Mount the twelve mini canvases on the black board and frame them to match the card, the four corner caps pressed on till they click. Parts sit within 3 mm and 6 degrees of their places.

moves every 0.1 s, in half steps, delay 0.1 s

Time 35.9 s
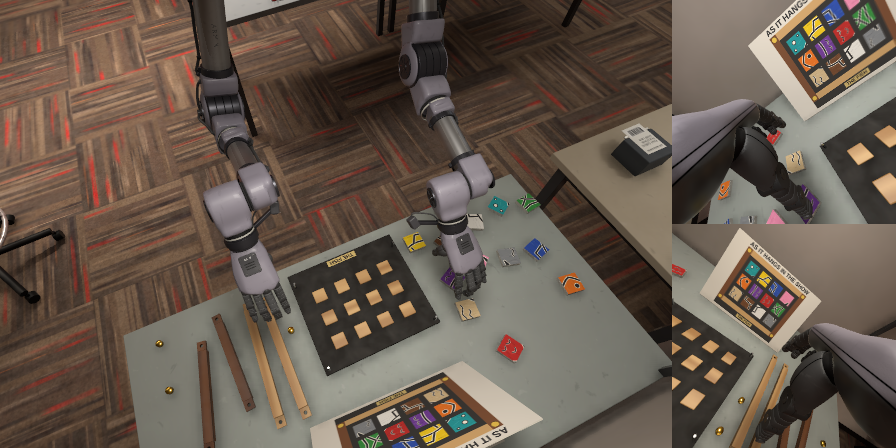C560 R454688320500600500540500408096t515488623i526605624m505606625r484606622l460602603e422654418 L555711335501600500459500591096t515512623i526395624m505394625r484394622l460398603e541643438

hold
L503500501
L508502503499498498500
L518508507496492495500
L530512514492488492500
L543514519489484489500
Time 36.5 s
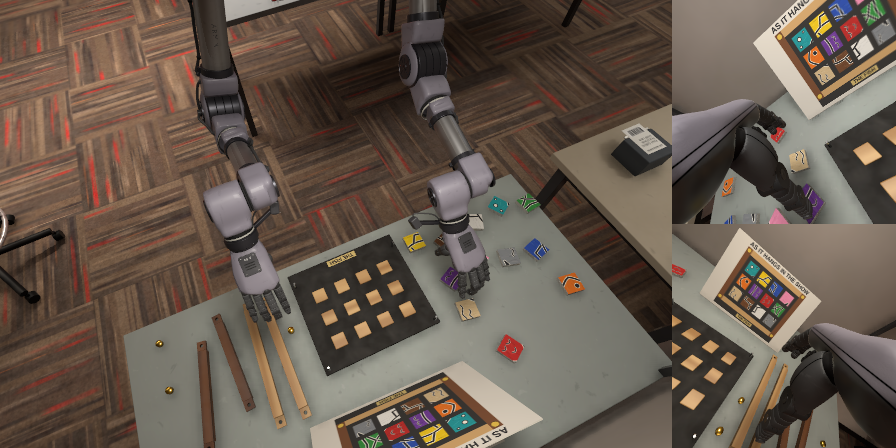C560 R454688320500600500540500408096t515488623i526605624m505606625r484606622l460602603e422654418 L559712337505600497454504589096t515512623i526395624m505394625r484394622l460398603e541645440

L556514524485482485500
L563514530481480482500
L568510537479480481500
L573506543474480479500
L573500549471484478500
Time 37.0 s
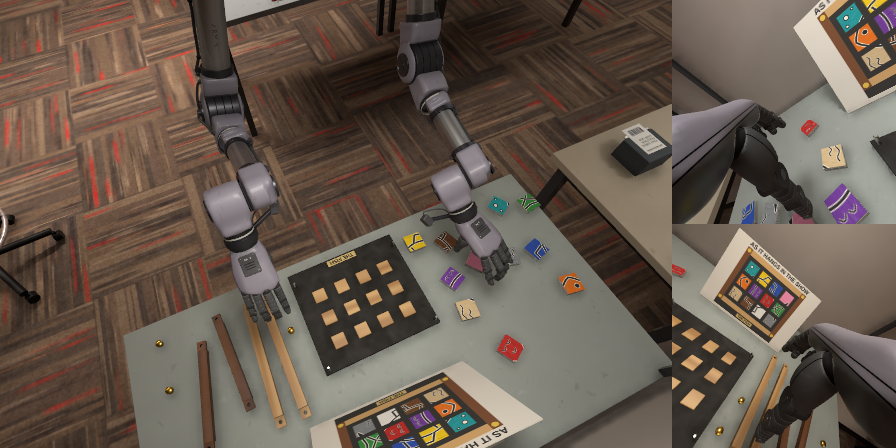C560 R454688320500600500540500408096t515488623i526605624m505606625r484606622l460602603e422654418 L576715344520596483442526578096t515512623i526395624m505394625r484394622l460398603e541650448

L569494555466490477500
L563486560465494478500
L551480565465502478500
L537474567465510480500
L521470571469520483500
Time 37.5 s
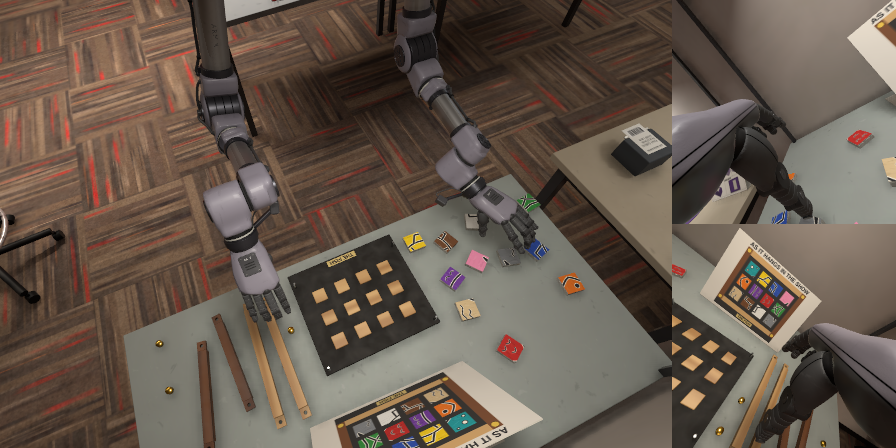C560 R454688320500600500540500408096t515488623i526605624m505606625r484606622l460602603e422654418 L594710361540579453449562560096t515512623i526395624m505394625r484394622l460398603e541657473

L504470576475528487500
L490474578482532494500
L476480582491536499500e496496597
L466484588499540503500e490490595
L457490592510540509500
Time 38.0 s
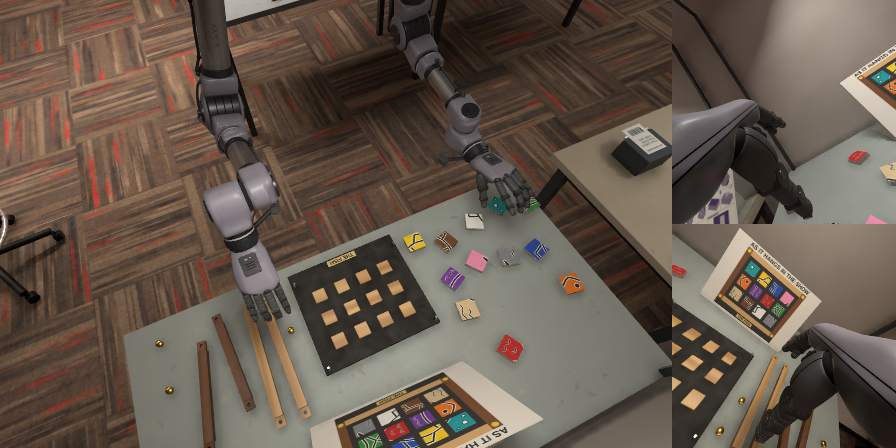C560 R454688320500600500540500408096t515488623i526605624m505606625r484606622l460602603e422654418 L591704380527569433470572562096t515512623i526395624m505394625r484394622l460398603e541658494

L456496597518534512500
L460498600526528515500
L464500604532524515500
L469500606539516514500
L476496603540508511500
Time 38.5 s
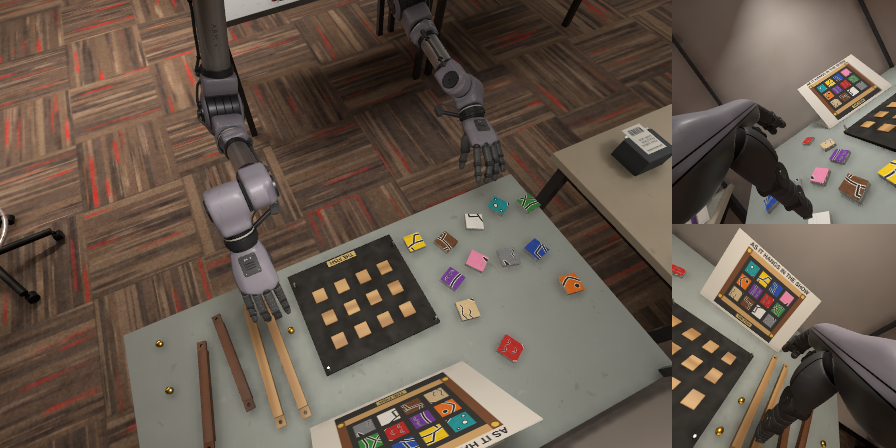C560 R454688320500600500540500408096t515488623i526605624m505606625r484606622l460602603e422654418 L579703408500585447483552584096t515512623i526395624m505394625r484394622l460398603e540651520

L486492599539500510500
L492486595538494508500
L498482588536490504500
L502478577531486502500
L505474568528484499500
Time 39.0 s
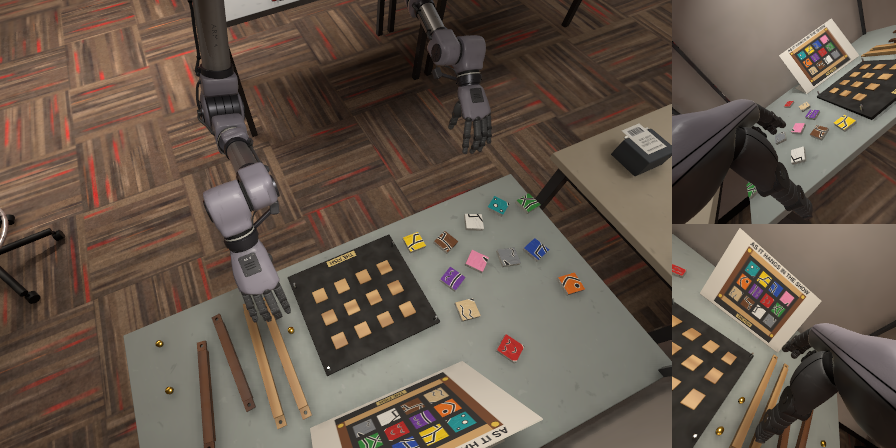C560 R454688320500600500540500408096t515488623i526605624m505606625r484606622l460602603e422654418 L576700436494598480477518596096t515512623i526395624m505394625r484394622l460398603e541640539

L507472558523484497500
L507474547517484495500
L507476538514486496500
L506480530512488497500
L507486521507492497500
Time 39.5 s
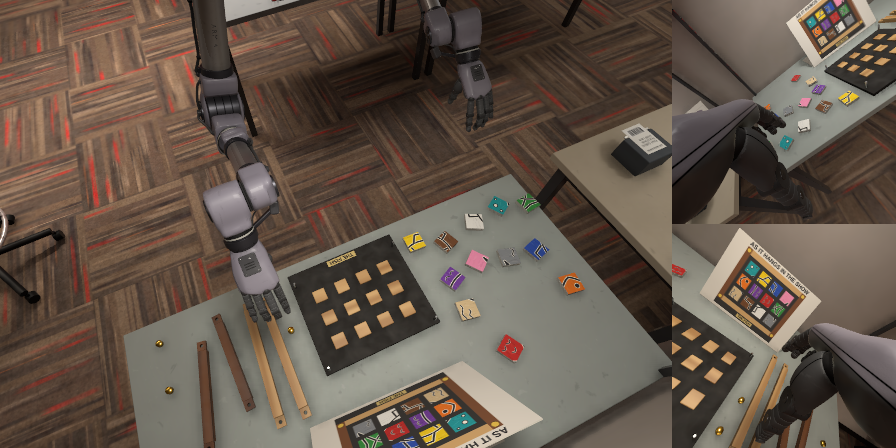C560 R454688320500600500540500408096t515488623i526605624m505606625r484606622l460602603e422654418 L578693451499600498462501592096t515512623i526395624m505394625r484394622l460398603e543630550

L502490510503494497500
hold
hold
hold
L501500502
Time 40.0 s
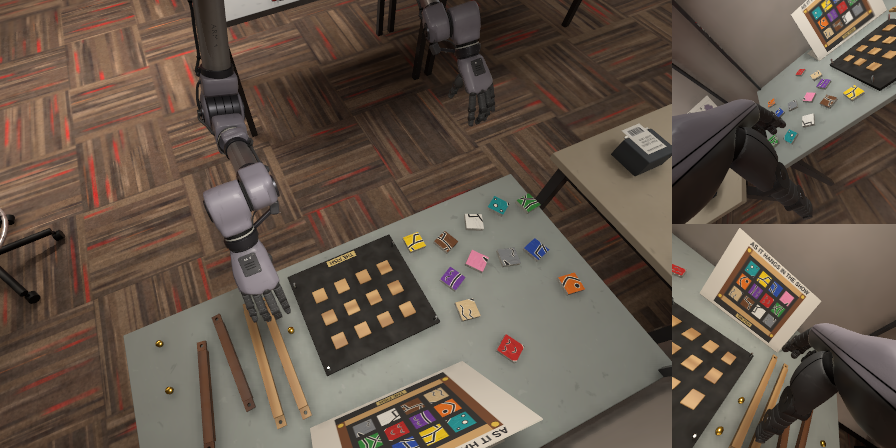C560 R454688320500600500540500408096t515488623i526605624m505606625r484606622l460602603e422654418 L578691452500600499459501591096t515512623i526395624m505394625r484394622l460398603e542629550

hold
B502501504
B505502513
B510504524
B515507536
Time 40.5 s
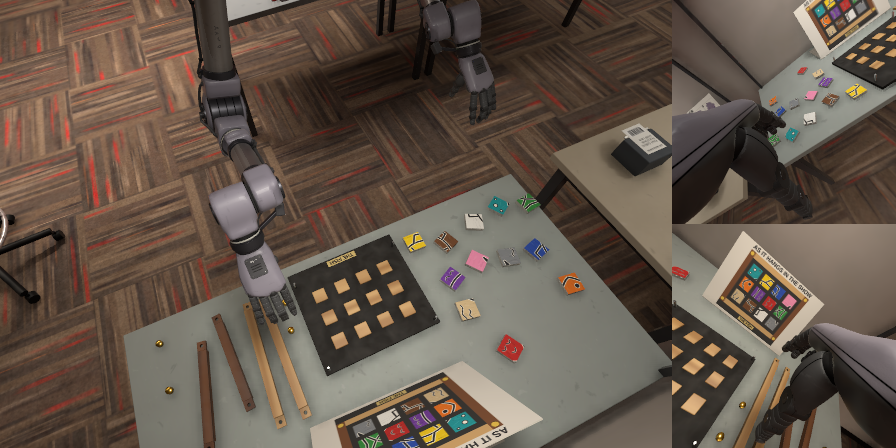C560 R459688318500600500543500410096t515488623i526605624m505606625r484606622l460602603e424654416 L580691454500600500457500590096t515512623i526395624m505394625r484394622l460398603e542629551

B519510546
B522511555
B525513563
B528514570
B530515574
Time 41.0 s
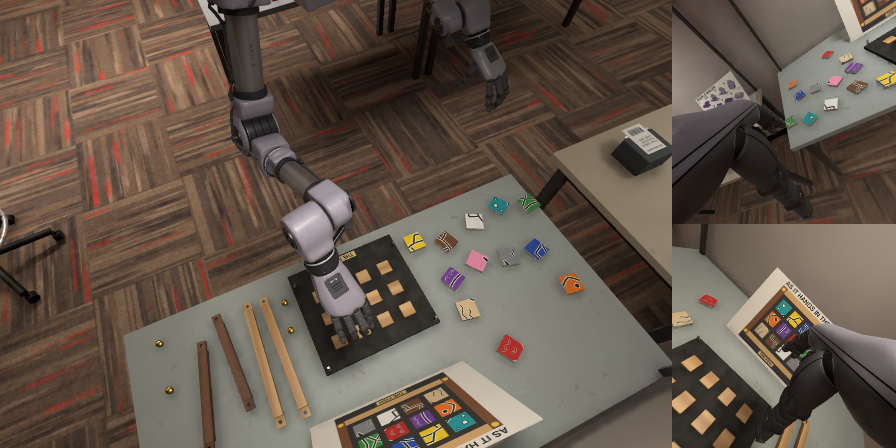C560 R501688309500600500560500420096t515488623i526605624m505606625r484606622l460602603e445654400 L592691466500600499440500580096t515512623i526395624m505394625r484394622l460398603e536629554

B530516576
B530516578
B530516576
B529515573
B527514569
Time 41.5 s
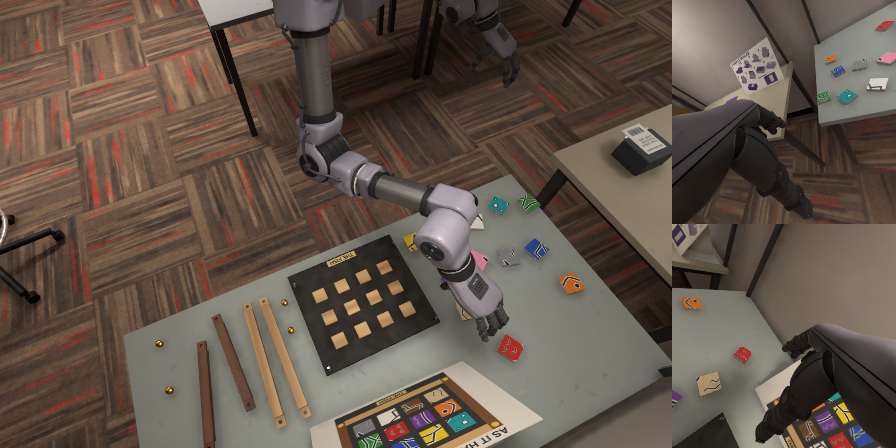C560 R564688311500600500581500441096t515488623i526605624m505606625r484606622l460602603e483654381 L605691488500600499419501559096t515512623i526395624m505394625r484394622l460398603e526629555

B525513562
B522511555
B519509547
B515507537
B510505526
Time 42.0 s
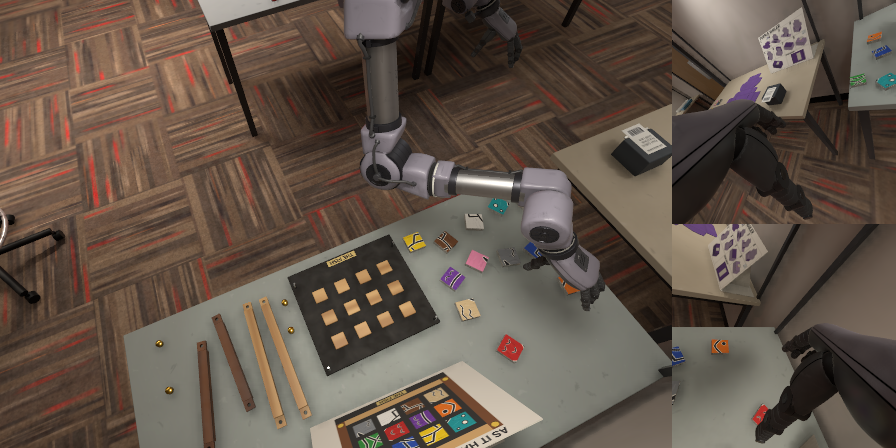C560 R608688324500600500591500459096t515488623i526605624m505606625r484606622l460602603e516654375 L610691506500600500408501540096t515512623i526395624m505394625r484394622l460398603e518629555

B506503515
hold
hold
hold
hold
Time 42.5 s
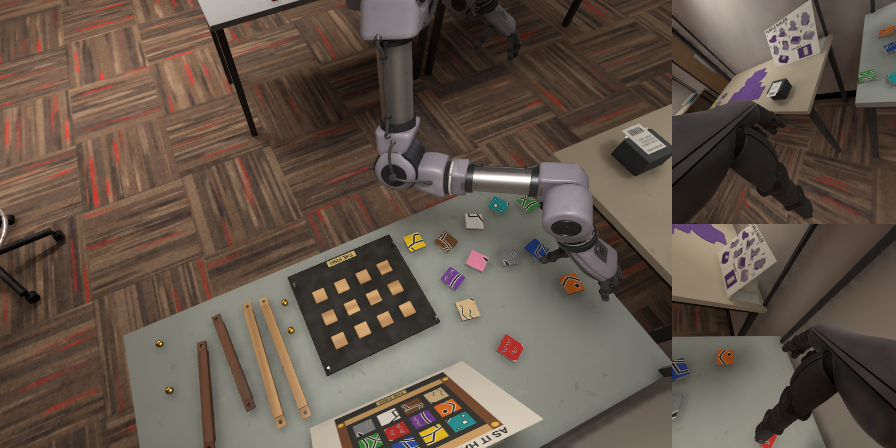C560 R615688327500600500593500463096t515488623i526605624m505606625r484606622l460602603e523654375 L610691509500600500407500537096t515512623i526395624m505394625r484394622l460398603e516629554

hold
R500502500 L500502500
R500510500e500510500 L500510500e500510500
R500524500e500524500 L500524500e501524502
R500536500e500538500 L500536500e500536500
R500544500e501540502 L500544500e498542496
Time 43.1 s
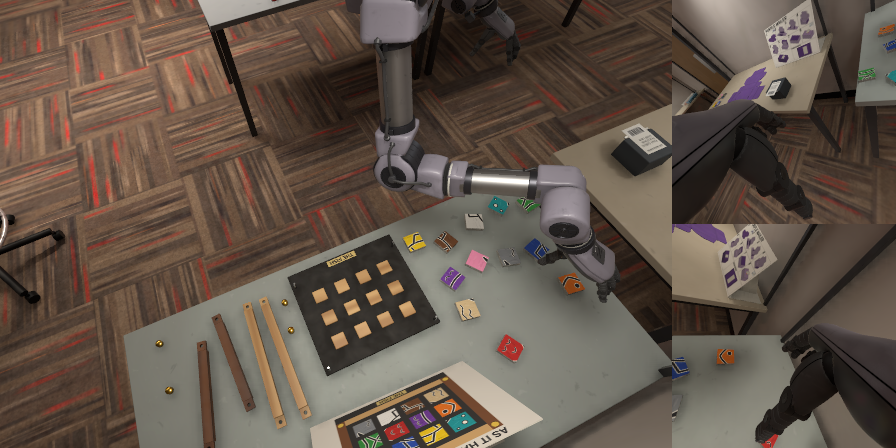C560 R615691327500600500593500463096t515488623i526605624m505606625r484606622l460602603e523657375 L611694509500600500407500537096t515512623i526395624m505394625r484394622l460398603e516632554

R500552500e499542503 L500552500e497546493
R500546500e499540503 L500546500e498542496
R500542500e500540500 L500542500e500540500
R500538500e500540500 L500538500e500538500
R500538500e500540500 L500538500e500540500
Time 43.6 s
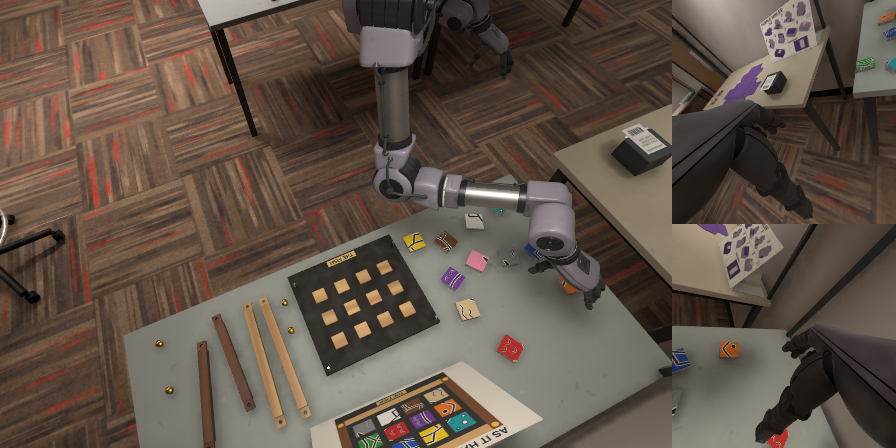C560 R615705327500600500593500463096t515488623i526605624m505606625r484606622l460602603e523670375 L611708509500600500407501537096t515512623i526395624m505394625r484394622l460398603e516646553

R500540500e500540500 L500540500e500540500
R500538500e500540500 L500538500e500538500
R500538500e500540500 L500538500e500538500
R500538500e500540500 L500538500e501538502
R500538500e500540500 L500538500e500540500
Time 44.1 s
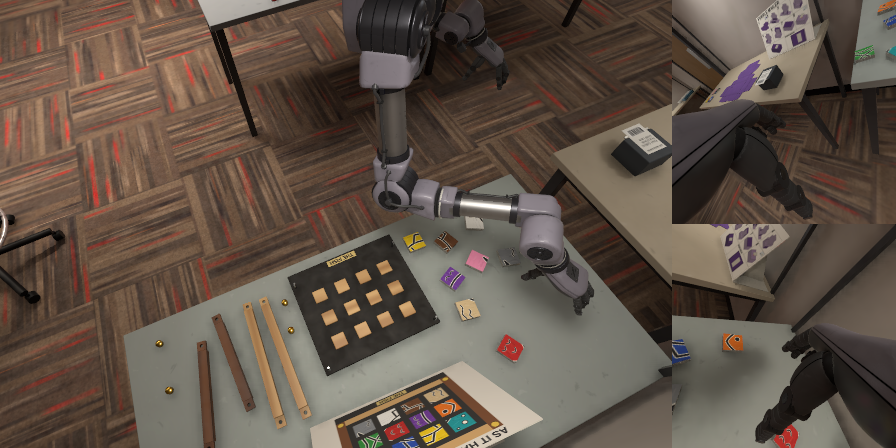C560 R615715327500600500593500463096t515488623i526605624m505606625r484606622l460602603e523679375 L611718509500600500407501537096t515512623i526395624m505394625r484394622l460398603e516655553

R500536500e500538500 L500536500e501538502
R500530500e501538497 L500530500e501534508
R500516500e501528497 L500516500e502522510
R500504500 L500504500
hold
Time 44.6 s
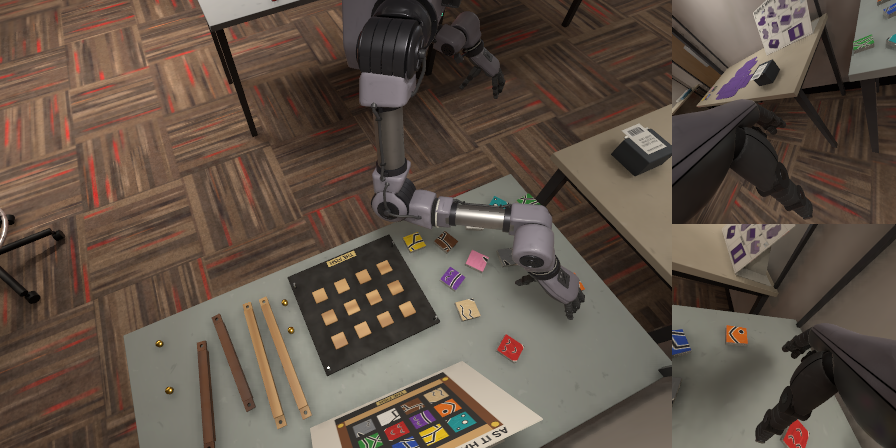C560 R615723327500600500593500463096t515488623i526605624m505606625r484606622l460602603e523689375 L611726509500600500407501537096t515512623i526395624m505394625r484394622l460398603e516664554

hold
hold
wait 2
Rr501492501l500499501
Rr503462496l504480506
Rr505437470l511449498
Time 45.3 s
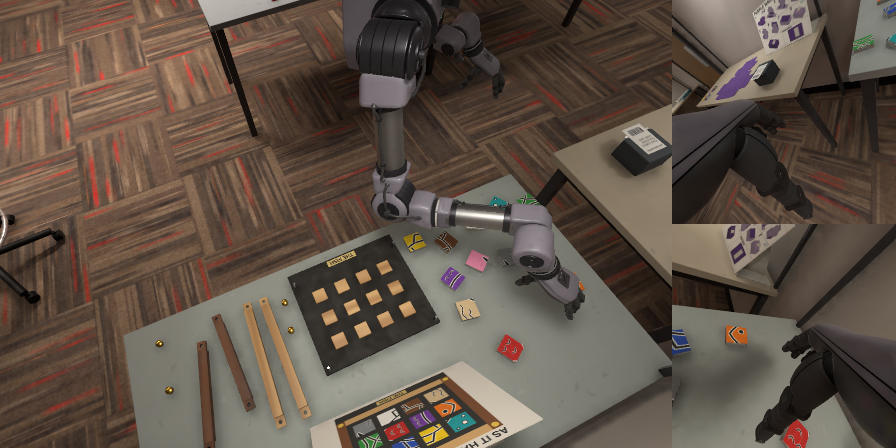C560 R615723327500600500593500463096t515488623i526605624m505606625r484602622l461601604e523689375 L611726509500600500407500537096t515512623i526395624m505394625r484394622l460398603e516664554

Rr504445450l512438471
Rr502472454l508458452
Rr500494474l503484461
Rr500498491
Rr500500494l500500495
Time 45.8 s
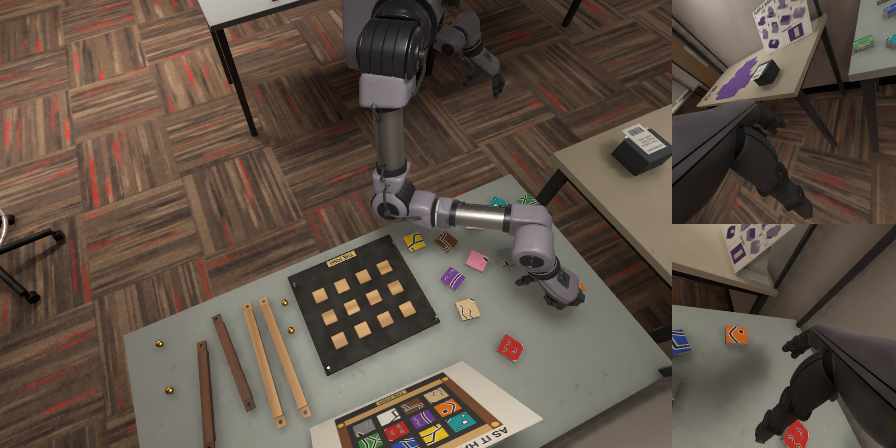C560 R615723327500600500593500463096t515488623i526605624m505606625r489540571l473537564e523689375 L611726509500600500407500537096t515512623i526395624m505394625r484394622l460398603e516664554

R501502502500498500500t500503501i500497501m500497500l500501497
R502502506500496500500t500507501i499493501m500493500
R508506518500488500500t500510501i499490501m500490500
R517514536500474500500t500511501i499490500m500489500
R526522556500460500500t500510500i499490500m500489500
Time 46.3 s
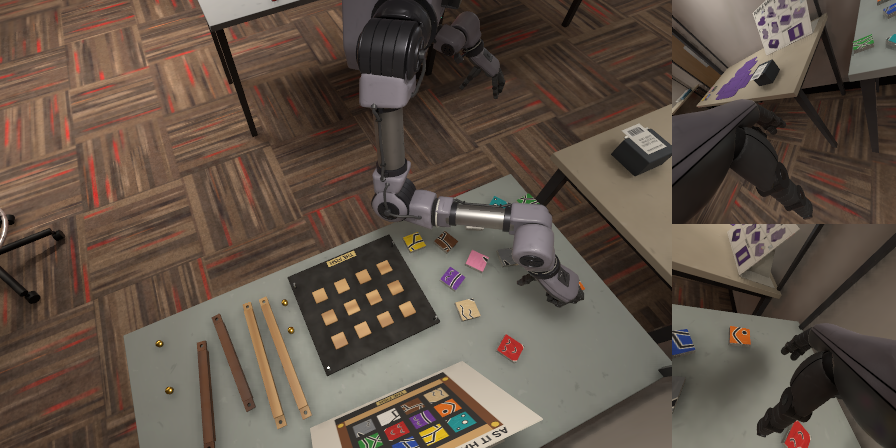C560 R617724330500600500595500470086t515496624i525596626m505598625r489540566l473538560e525690377 L611726509500600500407500537096t515512623i526395624m505394625r484394622l460398603e516664554

R533528573500448500500t500510500i499490500m500489500
R538532584500440500500t500508500i500497500m500496500r500500499l500500499
R539532588500438500500t500501500i500501500r500501500
R540532589502436499500t500501500i500499500m500498500
R539532586502438499500t500507500i500496500m500495500
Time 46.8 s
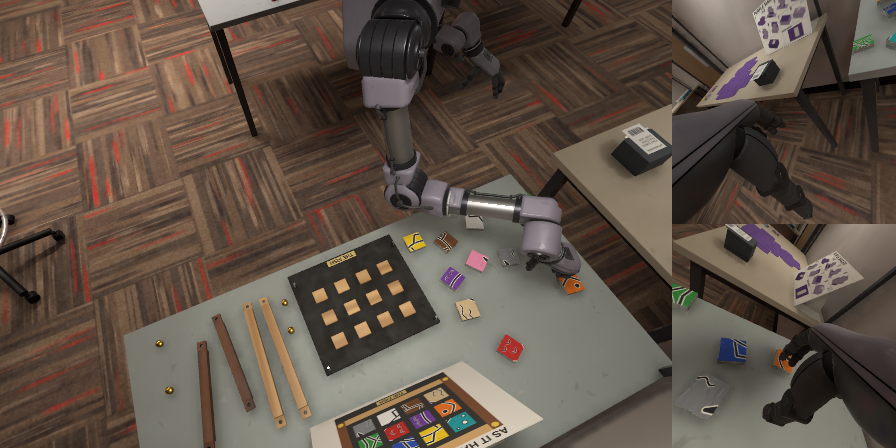C560 R625731350500600499599500517066t515507625i524588626m505588625r489540566l473538559e533690385 L611726509500600500407500537096t515512623i526395624m505394625r484394622l460398603e516664554

R535534578500444500500t501520499i499490500m500490499r500500497l500500498
R529536564500454500500t500501500i500500499m500499500r500499500l500500501
R519534546500468500500t500495500i500501500m500502500l500500501
R510526524500482500500
R503514507i500501500m500502500
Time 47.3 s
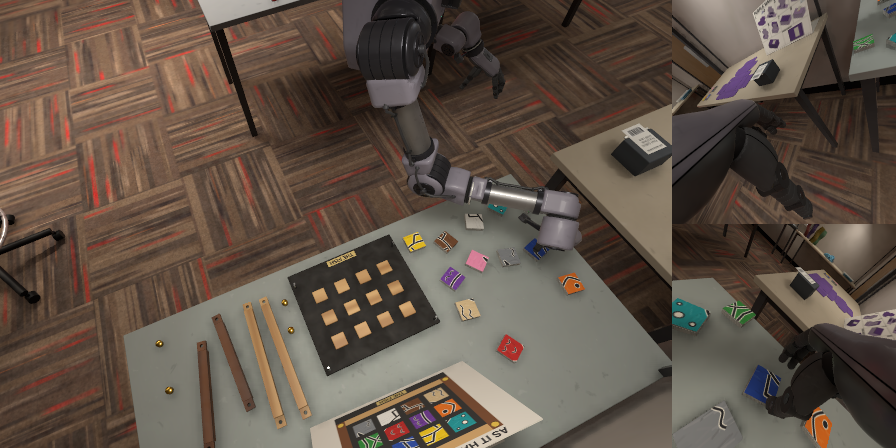C560 R634742369500600500579500561058t515511625i524585625m505584625r489540566l473538560e548687391 L611726509501600500407501537096t515512623i526395624m505394625r484394622l460398603e516664554

R501506502500498500500
Rt500499500
hold
hold
R499508498
